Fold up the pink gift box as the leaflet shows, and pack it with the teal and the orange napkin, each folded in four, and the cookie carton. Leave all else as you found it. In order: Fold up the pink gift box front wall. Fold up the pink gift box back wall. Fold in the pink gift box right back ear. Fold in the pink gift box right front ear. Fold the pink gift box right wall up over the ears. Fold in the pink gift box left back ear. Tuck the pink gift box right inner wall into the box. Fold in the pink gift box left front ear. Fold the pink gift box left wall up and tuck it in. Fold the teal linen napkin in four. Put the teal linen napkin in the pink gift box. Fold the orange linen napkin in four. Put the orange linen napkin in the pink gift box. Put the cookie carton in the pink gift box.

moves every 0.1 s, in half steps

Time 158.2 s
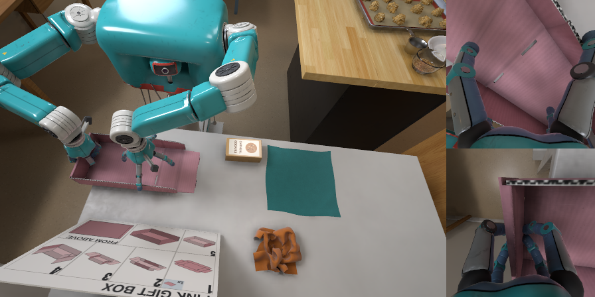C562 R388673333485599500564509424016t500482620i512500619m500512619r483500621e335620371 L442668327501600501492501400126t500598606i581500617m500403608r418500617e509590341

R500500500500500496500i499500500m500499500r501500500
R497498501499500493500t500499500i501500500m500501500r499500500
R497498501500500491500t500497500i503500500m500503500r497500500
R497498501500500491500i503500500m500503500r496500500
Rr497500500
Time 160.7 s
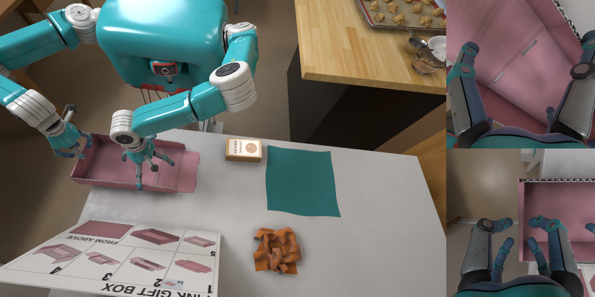C562 R387659333500600498565499424039t500474623i526500623m500526623r474500623e329613375 L442668327501600501492501400126t500598606i581500617m500403608r418500617e509590341

R486490501
R487492502
R492494502
R497496501
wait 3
R500500500
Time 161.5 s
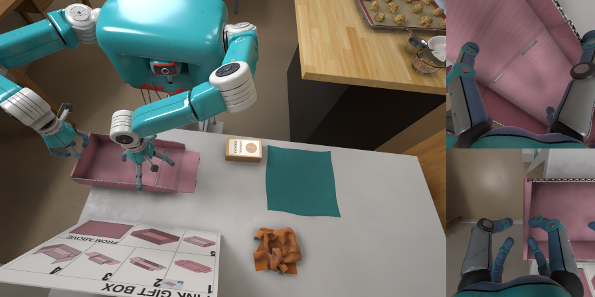C562 R384658333499600498565499424039t500474623i526500623m500526623r474500623e328613377 L442668327501600501492501400126t500598606i581500617m500403608r418500617e509590341

R500502500
R500504500
R500502500
R500502500
R499502502
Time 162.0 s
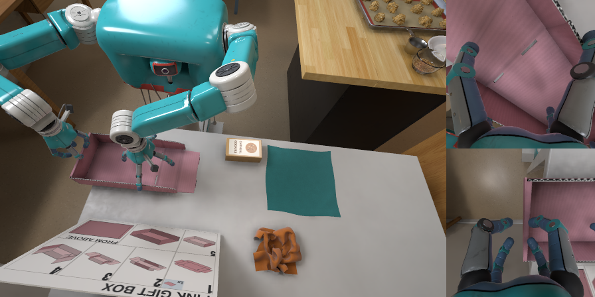C562 R385660333500600498565499424039t500474623i526500623m500526623r474500623e328613377 L442668327501600501492501400126t500598606i581500617m500403608r418500617e509590341

R499502502
R500502500
R500502500
R498504499
R497504501
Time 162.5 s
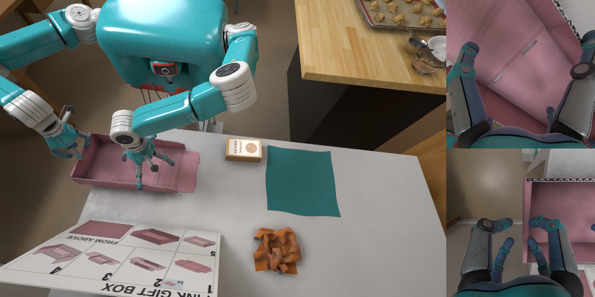C562 R385661333500600498565499424039t500474623i526500623m500526623r474500623e328614377 L442668327501600501492501400126t500598606i581500617m500403608r418500617e509590341

R497504501
R497506501
R497506501
R497506501
R497506501
